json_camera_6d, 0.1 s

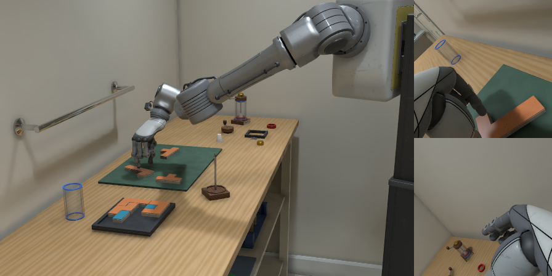R 563 -380 2019, -88 47 11, 3 -18 98, 104, tips 9 -10 133, 25 112 135, 7 113 135, -11 113 131. L -206 78 1741, 1 97 25, 58 -21 79, 21, tips 14 -25 134, 17 -77 135, 7 -47 80, -11 -44 71. Base. Camera 600, -1 -96 -27
{"right": {"position": [0.563, -0.380, 2.019], "rotation": [-0.480, -0.866, -0.142, 0.026, -0.175, 0.984], "gripper": 0.104, "thumb": [0.009, -0.010, 0.133], "index": [0.025, 0.112, 0.135], "middle": [0.007, 0.113, 0.135], "ring": [-0.011, 0.113, 0.131]}, "left": {"position": [-0.206, 0.078, 1.741], "rotation": [-0.816, -0.140, 0.561, 0.579, -0.210, 0.788], "gripper": 0.021, "thumb": [0.014, -0.025, 0.134], "index": [0.017, -0.077, 0.135], "middle": [0.007, -0.047, 0.080], "ring": [-0.011, -0.044, 0.071]}, "base": [0.000, 0.000, 0.000]}

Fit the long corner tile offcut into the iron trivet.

{"right": {"position": [0.563, -0.380, 2.019], "rotation": [-0.480, -0.866, -0.143, 0.026, -0.176, 0.984], "gripper": 0.104, "thumb": [0.009, -0.010, 0.133], "index": [0.025, 0.112, 0.135], "middle": [0.007, 0.113, 0.135], "ring": [-0.011, 0.113, 0.131]}, "left": {"position": [-0.216, 0.087, 1.752], "rotation": [-0.816, -0.142, 0.560, 0.578, -0.210, 0.789], "gripper": 0.021, "thumb": [0.014, -0.024, 0.134], "index": [0.017, -0.077, 0.135], "middle": [0.007, -0.047, 0.080], "ring": [-0.011, -0.044, 0.070]}, "base": [0.000, 0.000, 0.000]}
